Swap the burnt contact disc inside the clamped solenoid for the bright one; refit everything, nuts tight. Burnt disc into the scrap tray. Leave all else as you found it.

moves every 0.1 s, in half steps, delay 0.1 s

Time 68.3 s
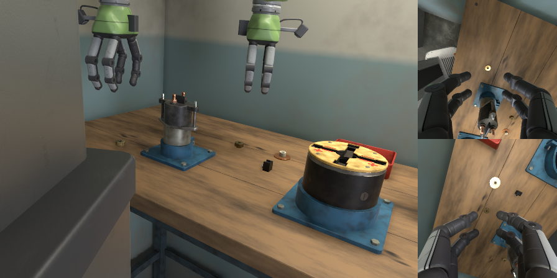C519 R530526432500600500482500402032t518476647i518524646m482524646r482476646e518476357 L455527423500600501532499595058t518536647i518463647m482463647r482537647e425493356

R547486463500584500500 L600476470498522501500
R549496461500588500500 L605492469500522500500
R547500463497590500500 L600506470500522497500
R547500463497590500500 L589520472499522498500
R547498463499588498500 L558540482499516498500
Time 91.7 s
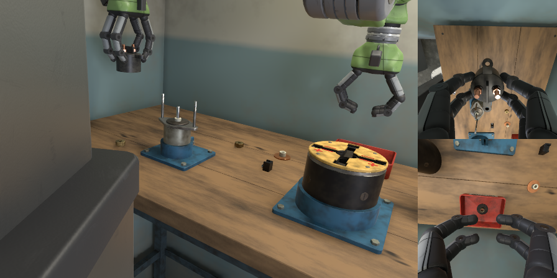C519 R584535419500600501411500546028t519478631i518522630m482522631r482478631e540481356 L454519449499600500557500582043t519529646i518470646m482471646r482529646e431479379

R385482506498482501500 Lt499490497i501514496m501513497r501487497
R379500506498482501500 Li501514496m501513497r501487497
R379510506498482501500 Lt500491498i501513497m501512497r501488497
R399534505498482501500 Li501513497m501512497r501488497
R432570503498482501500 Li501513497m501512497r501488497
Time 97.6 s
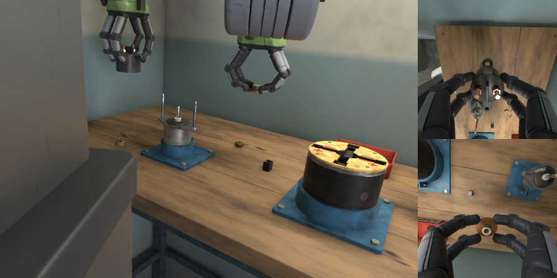C519 R524529419500600501409500542019t519482630i518517631m482516631r482481631e514488345 L454519449499600500557500582043t518529646i518470646m482471646r482529646e431479379

R392500481498514501500 Li501513497m501512497r501488497
R394500483498514501500e474502494 Li501513497m501512497r501488497
R402502484500514503500e475500498 Li501513497m501512497r501488497
R417504486500512503500 Li501513497m501511497r501489497
R443512488501508502500 Li501512497m501511497r501489497
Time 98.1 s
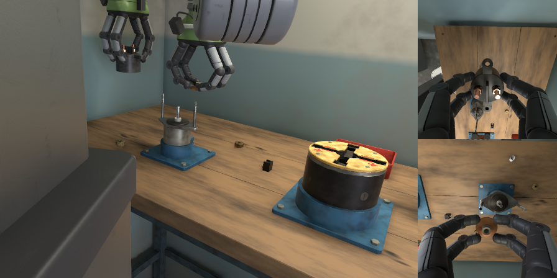C519 R495530415501600500416500554019t519482630i518517631m482516631r482481631e507490342 L454519449499600500557500582043t519529646i518470646m482471646r482529646e431479379

R474522494500504500500 Li501512497m501511498r501489498
R495522497498502501500 Li501512497m501511498r501489498
R502512499 Li501512497m501511498r501489498
Lt499492498i502512497m502511497r502489497
R500500497 Li502512497m502510497r502490497
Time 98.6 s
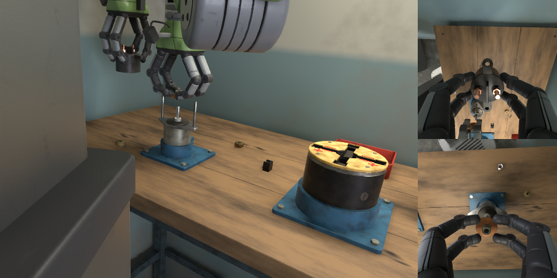C519 R487534414500600500418500558019t519482630i518517631m482516631r482481631e505492341 L454519449499600500557500582043t519529646i518470646m482471646r482529646e431479379

Li502511498m502510498r502490498
Li502511497m502510498r502490498
Li502513497m502512497r502489497
Lt500491498i501513497m501512497r501489497
Li501513497m501512497r501489497
Li501513497m501512497r501489497
Li501513497m501512498r501489498
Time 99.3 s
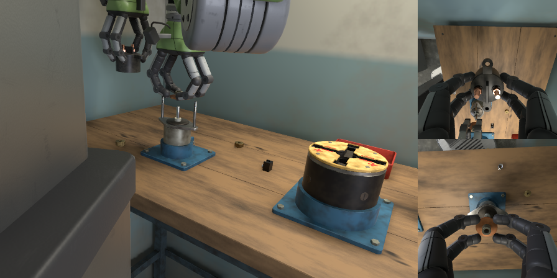C519 R487534414500600500418500558019t519482630i518517631m482516631r482481631e505492341 L454519449499600500557500582043t519529646i518470646m482471646r482529646e431479379

R502500499 Li501513497m501511498r501489498
Li501513497m501511498r501489498
Lt499492498i501512497m501511497r501489497
R500498497 Li501512497m501510497r501490497
Li501511497m501510497r501490497
R500500497 Li501511497m501510498r501490498
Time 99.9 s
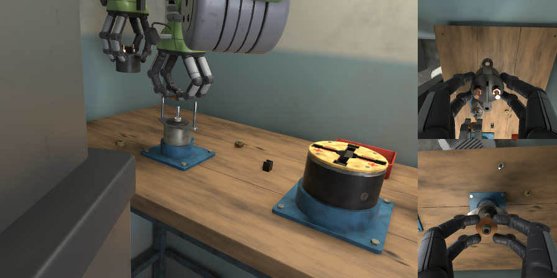C519 R487535414500600500418500558019t519482630i518517631m482516631r482481631e505492341 L454519449499600500557500582043t518529646i518470646m482471646r482529646e431479379

R499510498 Lt500491498i501513497m501512498r501489498
R498520501i500490495m500491495 Lt500490498i501514497m501513497r501487497
R498524501 Li501514497m501513497r501487497
R500522500 Li501514497m501513497r501488497
R500522497 Lt499492498i501513497m501511497r501489497
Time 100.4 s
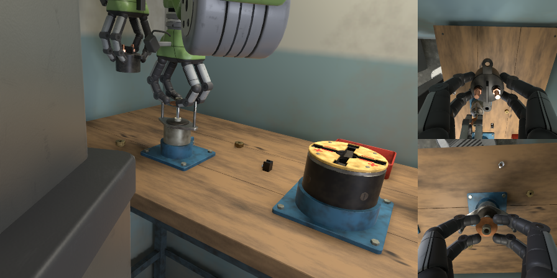C519 R487539414500600500418500557019t519482630i518517631m482516631r482481631e505494341 L454519449499600500557500582043t519529646i518470646m482471646r482529646e431479379

R500522497 Lt499493498i501511498m501510498r501491498
R500520497 Li501510498m501509498r501492498
R500516497 Lt500494498i501509498m501508498r501492498
R500510497 Lt500493498i501511497m501509498r501491498
Lt500491498i501513497m501512497r501489497
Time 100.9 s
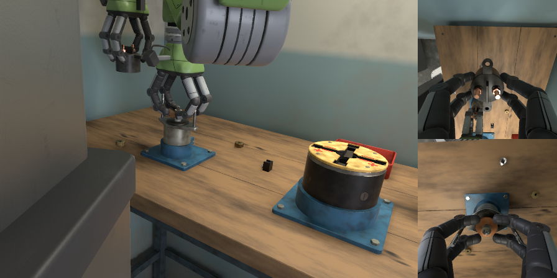C519 R487545414500600500418500558019t519482630i518517631m482516631r482481631e505496340 L454519449499600500557500582043t518529646i518470646m482471646r482529646e431479379

R500500497 Lt500490497i501515496m501514496r501486496
Lt499489497i501516496m501515496r501485496
Li501515496m501514497r501486497
Li501515496m501514497r501486497
Li501515496m501514497r501486497
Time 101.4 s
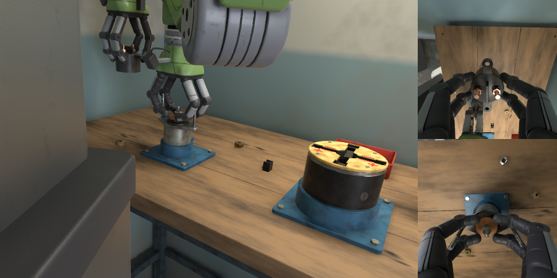C519 R487545414500600500418500558019t519482630i518517631m482516631r482481631e505496340 L454519449499600500557500582042t518529646i518471646m482471646r482529646e431479379

Lt500490498i501515496m501514496r501487497
Ri500493497m500493497r500509496 Li501514497m501513497r501487497
Rt500501499i500497499m500498499r500503499 Lt500491498i501514497m501513497r501488497
Rt500499500i500501500m500501500r500499500 Li501514497m501513497r501488497
Rt500498500 Li501513497m501512497r501489497
Rt500497500i500502500m500502500r500497500 Lt499492498i501513497m501511497r501489497
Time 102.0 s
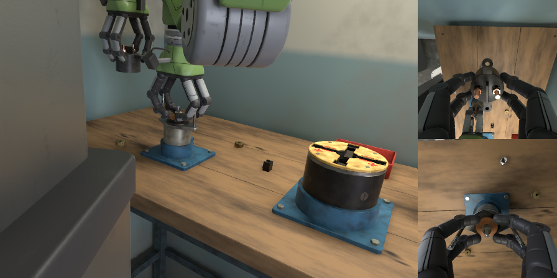C519 R487545414500600500418500558019t519482630i518517631m482517631r482481631e505496340 L454519449499600500557500582043t519529646i518470646m482471646r482529646e431479379

Rt500497500i500503500m500503500r500497500 Li501512497m501511497r501489497
R500496500t500497500i500505500m500505500r500496500 Li501513497m501511497r501489498
R500482500m500505500 Lt500491498i501513497m501512497r502488498
R499464498 Li501514497m501513497r501488497
R491444492 Li501514497m501513497r501488497
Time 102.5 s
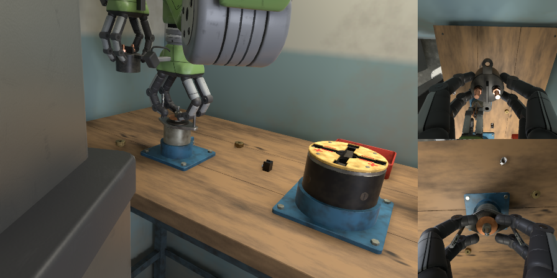C519 R487544414500600500418500558028t519478630i518522631m482521631r482477631e505495340 L454519449499600500557500582043t518529646i518470646m482471646r482529646e431479379

R479434484 Li501513497m501512497r502488497
R450452463 Li502513497m502511497r502489497
R425480446t499500501 Lt499492498i502512497m502511497r502489497
R415506441 Li502512497m502511497r502489497
R418526444 Li502512497m502511497r502489497
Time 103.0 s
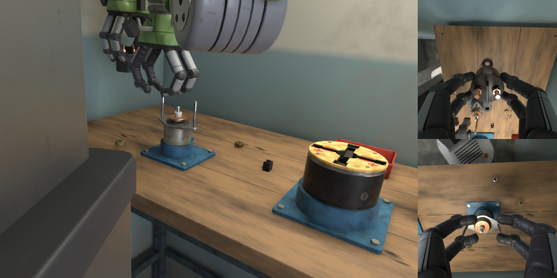C519 R477532407500600500418500558029t519477630i518523631m482523631r482477631e503492338 L454519449499600500557500582043t519529646i518470646m482471646r482529646e431479379

R444554459 Lt499491498i502513497m502512497r502489497
R471576478 Li502513497m502512497r502488497
R489580491 Li502514497m502512497r502488497
R497570497 Li502513497m502512497r502488497
R500552497 Lt500491498i502513497m502512497r502488497
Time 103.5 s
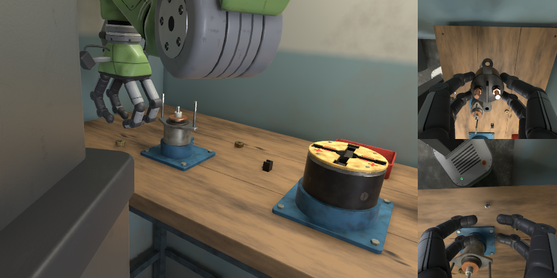C519 R464547398501600500418501558029t518477631i518523631m482523631r482477631e502499333 L454519449499600500557500582043t518529646i518470646m482471646r482529646e431479379

R500534497 Li502513497m502512497r502488497
R500518500 Li502513497m502512497r502488497
R502508499 Li502513497m502512498r502489498
Li502513497m502512498r502489498
Li502513497m502511498r502489498
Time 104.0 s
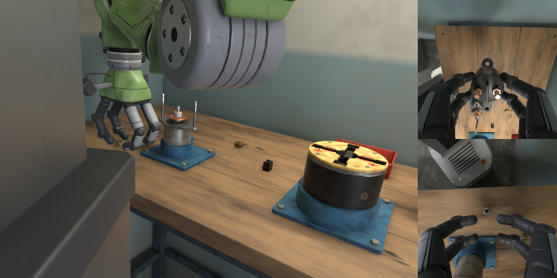C519 R464556398500600500418500558029t518477631i518523631m482523631r482477631e502500332 L454519449499600500557500582043t519529646i518470646m482471646r482529646e431479379

Li502512497m502511497r502489497
Lt499492498i502512497m502510497r502489497
Li502511497m502510497r502490497
Li502511498m502510498r502490498
R499502498 Li502513497m502511497r502489497
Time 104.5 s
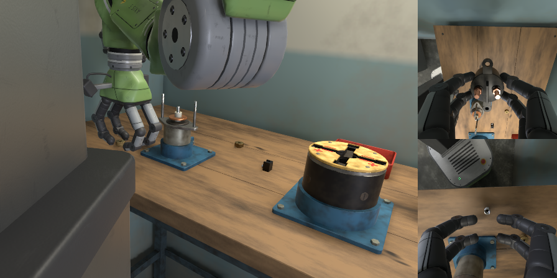C519 R464556398500600500418500558029t518477631i518523631m482523631r482477631e502500332 L454519449499600500557500582043t518529646i518470646m482471646r482529646e431479379

R499514498 Lt500491498i502514497m502513497r502488497
R500526497 Li502514497m502513497r502488497
R502534499 Li502514497m502513497r502488497
R502534499 Li502513497m502512497r502488497
R500528497 Li502513497m502512497r502488497
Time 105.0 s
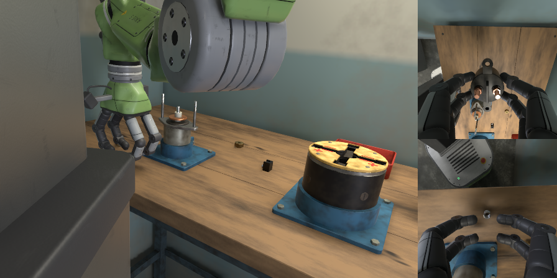C519 R464562399500600500418500557029t518477631i518523631m482523631r482477631e502501332 L454519449499600500557500582043t519529646i518471646m482471646r482529646e431479379

R499520498 Li502513497m502511498r502489498
R502512499 Li502513497m502511498r502489498
Li502513497m502511498r502489498
R500500497 Li502512497m502511497r502489497
Lt499492498i502512497m502511497r502489497
Li502512497m502510497r502490497
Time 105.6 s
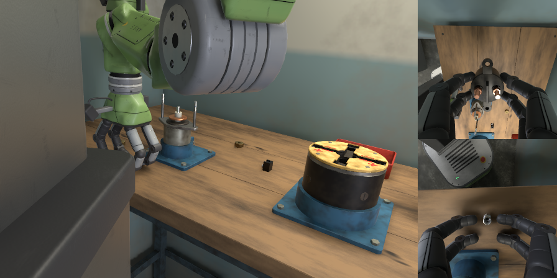C519 R464566398500600500418500558029t518477631i518523631m482523631r482477631e502502331 L454519449499600500557500582043t519529646i518470646m482471646r482529646e431479379

Li502511497m502510497r502490497
Li502512497m502511497r502489497
Lt500491497i502514496m502512497r502488497
Rt500503500i500497500m500497500r500503500 Lt500490497i502515496m502514497r502487497
Rt500505500i500495500m500495500r500506500 Li502515496m502514497r502487497
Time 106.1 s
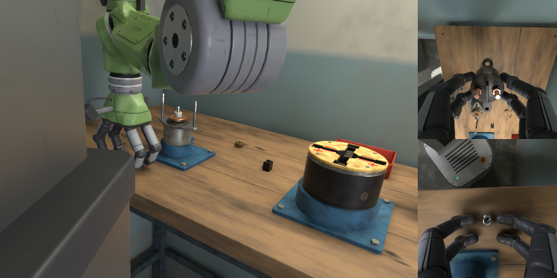C519 R464566398500600500418500558029t518477631i518523631m482523631r482477631e502502331 L454519449499600500557500582043t518529646i518471646m482471646r482529646e431479379

Ri500495500m500495500 Lt499489498i502516496m502515497r502485497
Rt500503500i500495500m500495500r500506500 Lt499488497i502517495m502516496r502484496
Rt500502500i500495500m500495500r500506500 Li502517496m502515496r502484496
Rt500502500i500495500m500495500r500506500 Lt500489497i502516496m502514496r502486496
Rt500503500i500495500m500495500r500506500 Lt500490498i502515497m502513497r502487497
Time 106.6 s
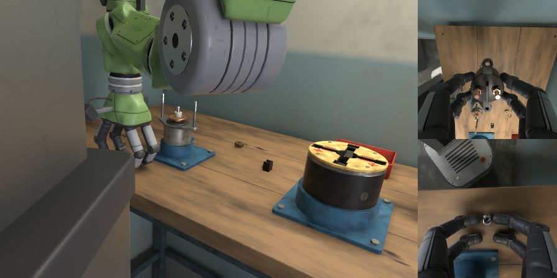C519 R464566398500600500418500558017t518483631i518516631m482516631r482485631e502502331 L454519449499600500557500582042t518529646i518471646m482471646r482529646e431479379

Rt500504500i500495500m500495500r500506500 Li502514497m502513497r502487497
Rt500504500i500495500m500495500r500506500 Lt499491498i502514497m502512497r502488497
Rt500499500i500499500m500495500r500506500 Li502513497m502511497r502489497
Ri500500499m500495499r500505499 Lt499492498i502512497m502510498r502490498
Rm500495500 Li502511497m502510498r502490498
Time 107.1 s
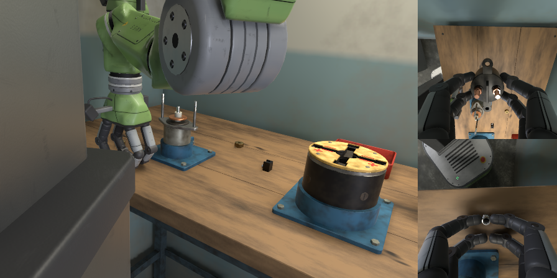C519 R464566398500600500418500558011t518485632i518512632m482509631r482493631e502502331 L454519449499600500557500582043t518529646i518471646m482471646r482529646e431479379

Rt500504498i500496498m500498498r500502498 Lt499493498i502511497m502510498r502491498
Rt500506497i500493496m500496496r500505496 Li502511497m502510498r502490498
R500496500t500507497i500491496m500494495r500507495 Li502511497m502510497r502490498
R499484498 Lt500491498i502513497m502512497r502489497
R500464497i500491496 Lt500490498i502514497m502513497r502487497
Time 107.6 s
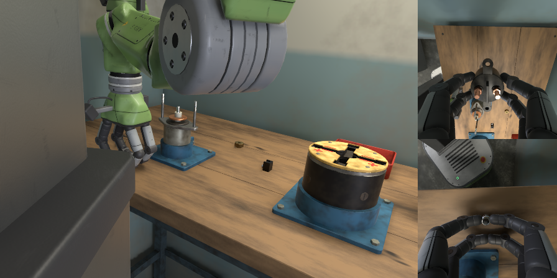C519 R464566399500600500418500558009t518486630i518511630m482507629r482495630e502501331 L454519449499600500557500582043t518530646i518471646m482471646r482529646e431479379

R500438497500496500500 Lt500489498i502515497m502514497r502486497
R502416499500488500500 Li502514497m502513497r502486497
R503398500500482500500 Lt499490498i502514497m502513497r502487497
R507390505500476500500 Lt499492498i502512497m502511498r502490498
R527398522499474498500 Lt499494498i502510498m502508498r502492498
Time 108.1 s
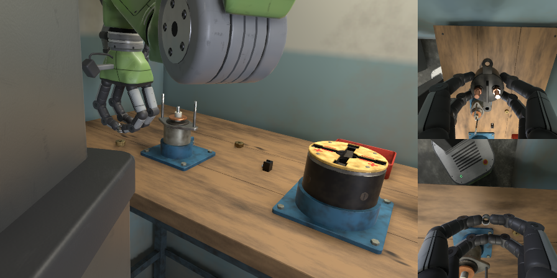C519 R465545399499600501413499549008t518486631i518511631m482507629r482495630e502499332 L454519449499600500557500582043t518529647i518470646m482471646r482529646e431479379

R551416541499474498500 Lt500495499i502508499m502507499r502494499
R570448558499474498500 Li502507499m502506499r502494499
R583478566499476498500 Lt500493498i502510498m502508498r502492498
R577494563500478500500 Li502511497m502509498r502491498
R564502551502482499500 Li502510497m502509498r502491498
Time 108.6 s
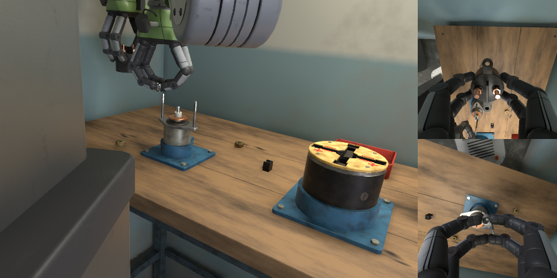C519 R481530413499600500404499527008t518486631i518511631m482507629r482495630e503491341 L454519449499600500557500582043t519529646i518470647m482471646r482529646e431479379

R537514529502488499500 Li502510497m502509498r502491498
R513522510502492499500 Lt499492498i502512497m502511497r502489497
R502518499 Lt499491498i502513497m502512497r502488497
R500508497 Lt499490498i502514497m502513497r502487497
Li502514497m502513497r502487497
